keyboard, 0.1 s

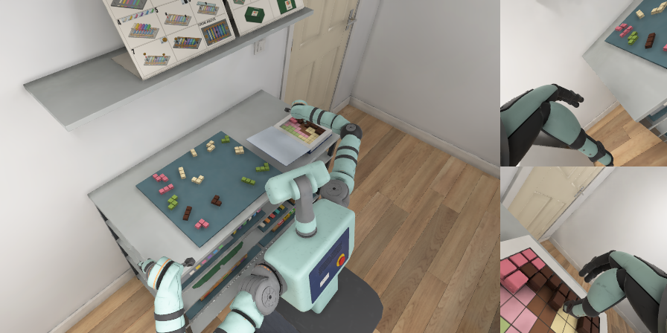R 347 1061 1318, 19 96 19, 65 -26 72, 45, tips 13 11 105, 18 68 105, 3 68 105. L -253 937 392, 0 100 0, 79 0 -61, 81, tips 13 10 103, 18 -89 104, 3 -90 105. Base. Camera 1134, 2 74 67, 100 -3 0

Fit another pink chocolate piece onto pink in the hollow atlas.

R> a20 r6 s9 q4 j1 z3 thumb 0 -1 1 index 0 1 0
